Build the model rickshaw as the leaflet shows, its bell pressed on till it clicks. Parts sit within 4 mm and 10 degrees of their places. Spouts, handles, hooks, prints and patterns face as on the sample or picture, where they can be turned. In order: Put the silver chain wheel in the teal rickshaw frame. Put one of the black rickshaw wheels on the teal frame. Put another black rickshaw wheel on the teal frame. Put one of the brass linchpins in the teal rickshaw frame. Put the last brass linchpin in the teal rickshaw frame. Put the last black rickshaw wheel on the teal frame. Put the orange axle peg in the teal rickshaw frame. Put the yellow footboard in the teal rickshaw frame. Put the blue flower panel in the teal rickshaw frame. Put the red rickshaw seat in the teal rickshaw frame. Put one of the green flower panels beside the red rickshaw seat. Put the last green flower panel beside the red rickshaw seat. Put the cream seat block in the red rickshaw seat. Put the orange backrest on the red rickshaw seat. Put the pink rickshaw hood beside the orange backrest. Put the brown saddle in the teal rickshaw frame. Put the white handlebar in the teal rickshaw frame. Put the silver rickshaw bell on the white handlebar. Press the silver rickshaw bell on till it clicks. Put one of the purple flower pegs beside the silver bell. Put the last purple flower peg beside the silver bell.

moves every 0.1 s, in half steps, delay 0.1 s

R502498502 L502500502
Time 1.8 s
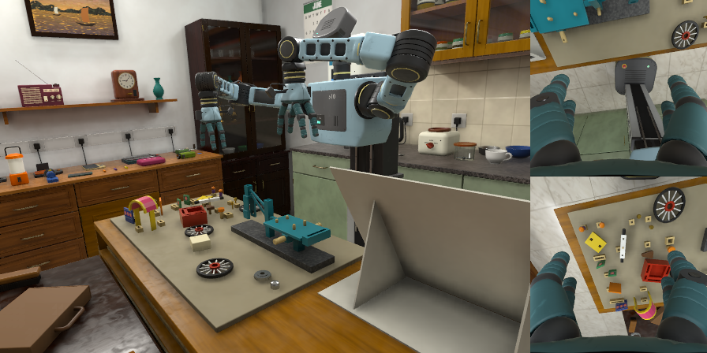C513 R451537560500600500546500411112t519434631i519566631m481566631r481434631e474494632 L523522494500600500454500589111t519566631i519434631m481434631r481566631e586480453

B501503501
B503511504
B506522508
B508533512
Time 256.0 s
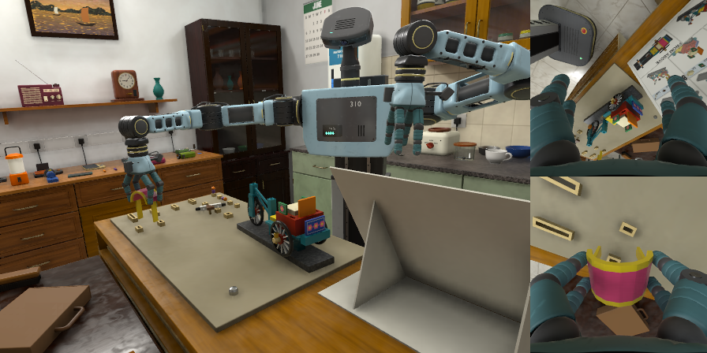C513 R404567504501600500589499454069t519459631i519544631m481543631r481457631e450512565 L577527440492600501482500402111t519566631i519434631m481434631r481566631e654494454

R587380499502474500500
R591378498502472500500
R593378498502472500500
R594378500502472498500
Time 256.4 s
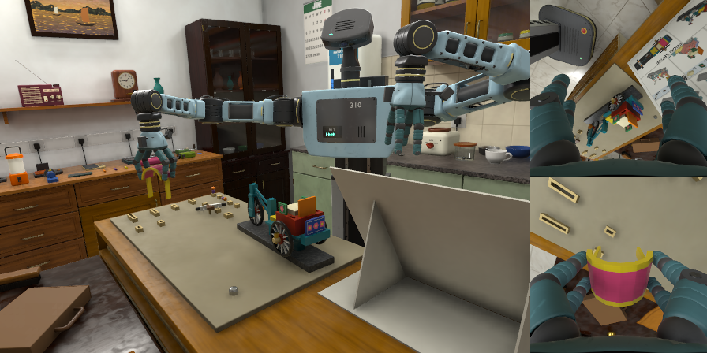C513 R417548503500600500594500466069t519459631i519544631m481543631r481457631e450507571 L577527440492600501482500402111t519566631i519434631m481434631r481566631e654495454

R595380497500472498500
R598384493500472498500
R609398483502472500500e505458475
R619416470502472500500e508450468
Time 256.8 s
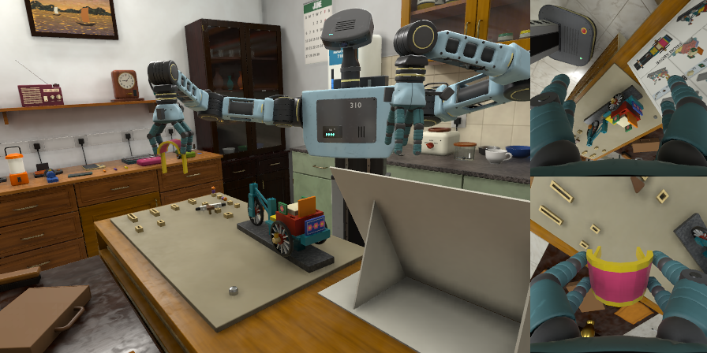C513 R431529502500600500598500481069t519459631i519544631m481543631r481457631e451503571 L577527440492600501482500402111t519566631i519434631m481434631r481566631e654495454

R628442456502472498500e508454460
R634464445502472498500e512454449
R636482436502472498500e515456440
R635492432500472498500e517462433
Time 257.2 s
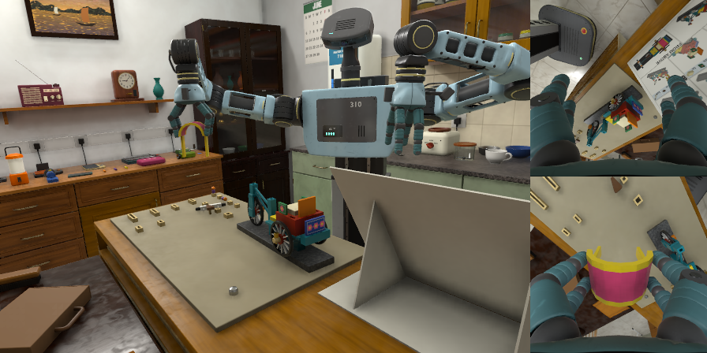C513 R451518496499600500600501496069t519459631i519544631m481543631r481457631e452496565 L577527440492600501482500402111t519566631i519434631m481434631r481566631e654494454

R635496431500472498500e522466424
R637500430500472498500e526470415
R637500430500472498500e533472410
R637502428500472498500e540474404
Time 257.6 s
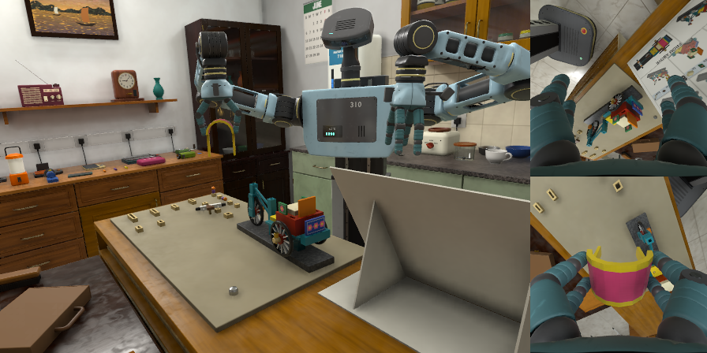C513 R472517485499600501599501512069t519459631i519544631m481543631r481457631e455490554 L577527440492600501482500402111t519566631i519434631m481434631r481566631e654494454

R632508425500472498500e548478401
R629516420500472498500e555484397
R619530413500472498500e561496396
R610544407498472498500e567506397
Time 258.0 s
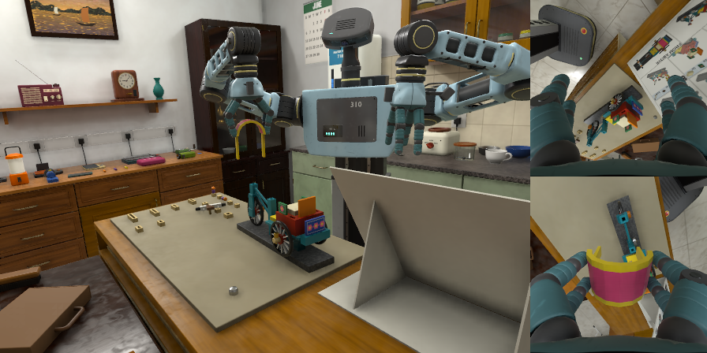C513 R492518473499600502596500527069t519459631i519544631m481543631r481457631e462486539 L577527440492600501482500402111t519566631i519434631m481434631r481566631e654494454

R597558401498472498500e572514400
R586568397498472498500
R576574399498474498500
R570574403498474498500
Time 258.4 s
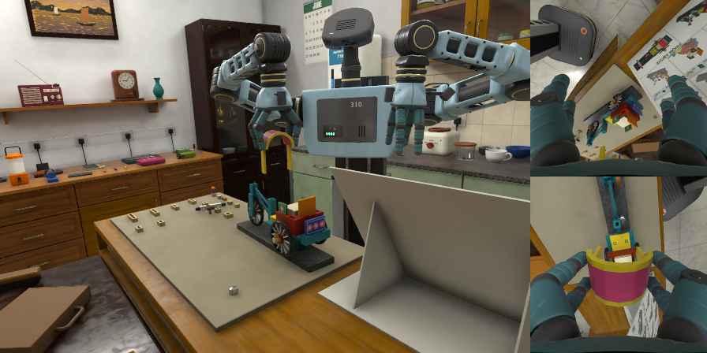C513 R508526457499600502591500541069t519459631i519544631m481543631r481457631e473487522 L578527440492600501482500402111t519566631i519434631m481434631r481566631e654494454

R563570414498476498500
R553566428498480498500
R537562450498484498500
R522556469
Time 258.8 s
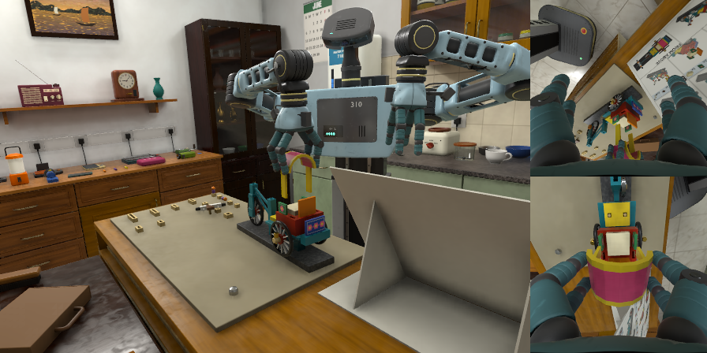C513 R519538443500600503585499553069t519459631i519544631m481543631r481457631e486493510 L578527440492600501482500402111t519566631i519434631m481434631r481566631e654494454

R509538486
hold
R500508502
R501502504498498500500
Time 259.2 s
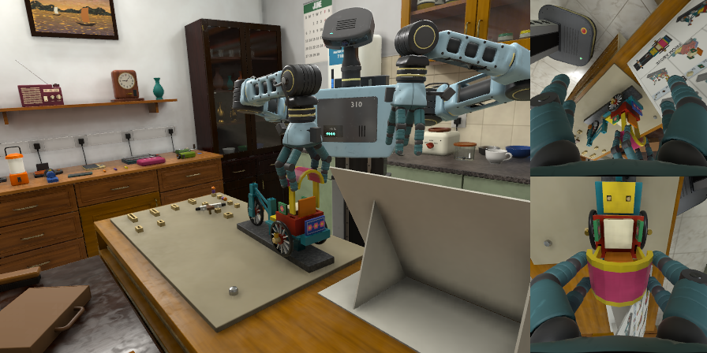C513 R521545438500600502582499557069t519459631i519544631m481543631r481457631e490497507 L578527440492600501482500402111t519566631i519434631m481434631r481566631e654494454

hold
R500498502498500500500
hold
hold
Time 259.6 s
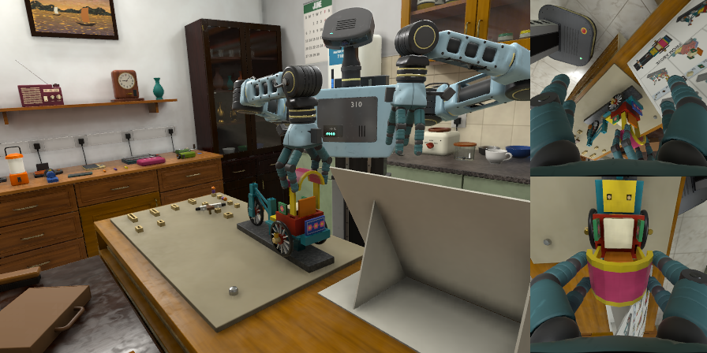C513 R522545438500600501582500557069t519459631i519544631m481543631r481457631e489497507 L578527440491600501482500402111t519566631i519434631m481434631r481566631e654494454

R499500504
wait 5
R497498505
hold
hold
R497500505
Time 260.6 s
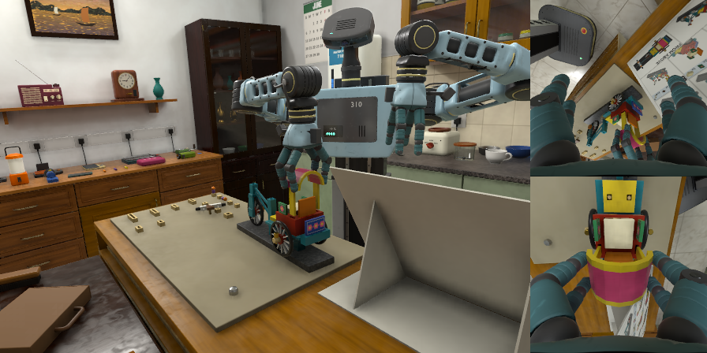C513 R521545438500600501582500557069t519459631i519544631m481543631r481457631e489497507 L578527440491600501482500402111t519566631i519434631m481434631r481566631e654494454

Re504496497
R499500504
hold
hold
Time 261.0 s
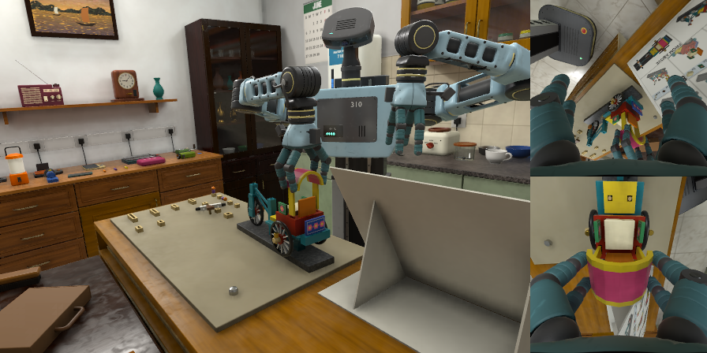C513 R521546439500600501582500557069t519459631i519544631m481543631r481457631e489497508 L578527440491600501482500402111t519566631i519434631m481434631r481566631e654494454

R497502505500500498500
R497506505
R497508505
R499510504
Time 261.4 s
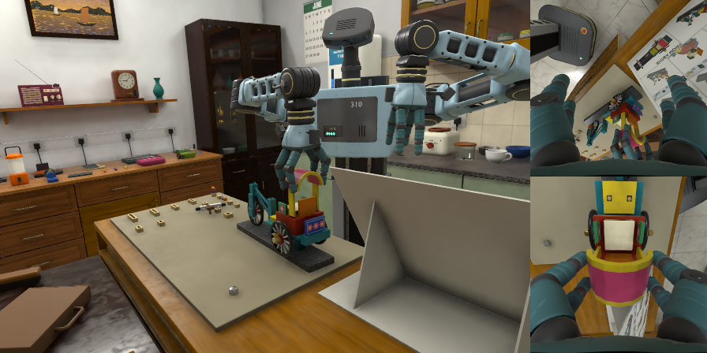C513 R521546439501600501582499557069t519459631i519544631m481543631r481457631e488497508 L578527440491600501482500402111t519566631i519434631m481434631r481566631e654494454

R498512502
R498512502
R499512504
R499512504
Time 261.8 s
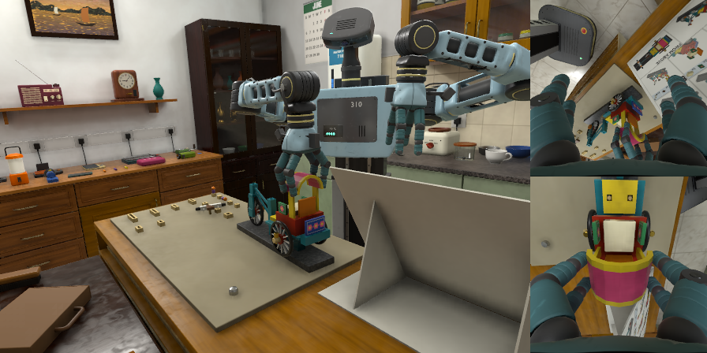C513 R521548439501600501582499557069t519459631i519544631m481543631r481457631e488498508 L578527440491600501482500402111t519566631i519434631m481434631r481566631e654494454

R499512504
hold
R501506504
hold
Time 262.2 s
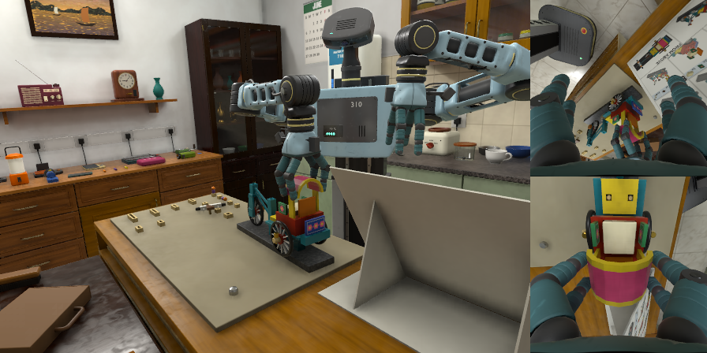C513 R521550439501600501582499557069t519459631i519544631m481543631r481457631e488499508 L578527440491600501482500402111t519566631i519434631m481434631r481566631e654494454

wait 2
R498500502t500506500i500490500m500490500r500510500
Rt500501500i500499500m500499500r500501500
Rt500498500i500502500m500502500r500498500
Rt500496500i500504500m500504500r500496500
Rt500492500i500506500m500506500r500494500
Ri500506500r500494500
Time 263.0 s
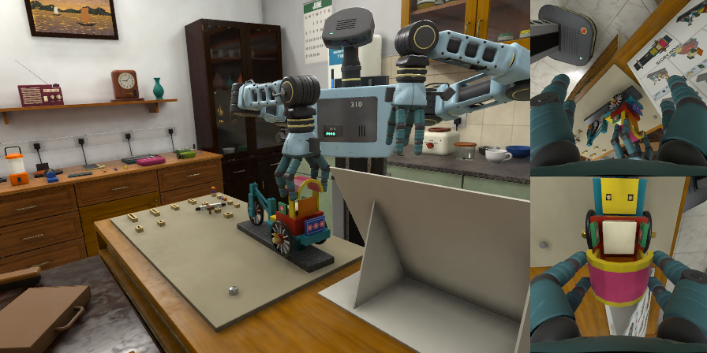C513 R521550439501600501582499557074t519456631i519547631m481546631r481455631e488499508 L578527440491600501482500402111t519566631i519434631m481434631r481566631e654494454

Rt500496500i500502500m500503500r500497500
Ri500499500
hold
Rt500501500m500499500
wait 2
R499478504 L520498506500498500500
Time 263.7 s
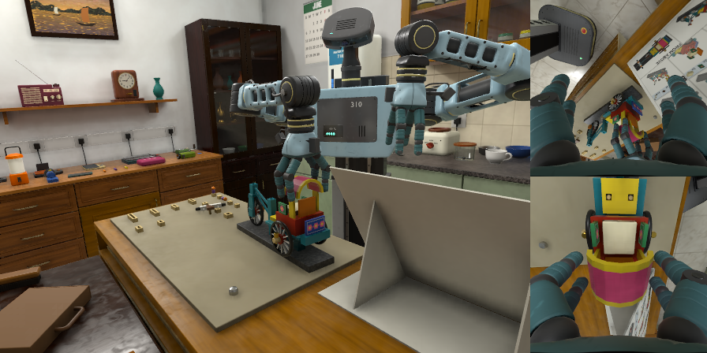C513 R521550439501600501582499557083t519451631i519550631m481549631r481451631e488499508 L578527440491600501482500402111t519566631i519434631m481434631r481566631e654494454

R495456505498502500500t500507500i500495500m500494500r500506500 L543498510500494500500
R482432512496512501500t500513500i500489500m500488500r500512500 L572498514500490500500
R465420519495524503500t500513500i500489500m500488500e482458522 L595498518500488500500
R444416527493536504500t500505500i500489500m500489500r500511500 L614498520500486500500
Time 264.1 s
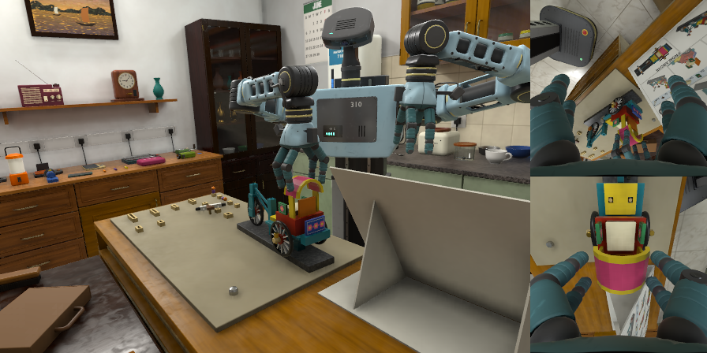C513 R520544439500600500584500554068t519460631i519544631m481542631r481457631e487497508 L585527441491600501486500401111t519566631i519434631m481434631r481566631e659496456

R427420533493544504500t500505500i500496500m500495500r500505500 L627498522500484498500
R414430537493548504500i500495500m500496500r500505500 L631498523502484498500
R404444539491548504500t500503500m500497500 L627498522502484498500
R396460543491548504500t500506500i500490499m500490499r500509499e442480558 L616498520502484498500
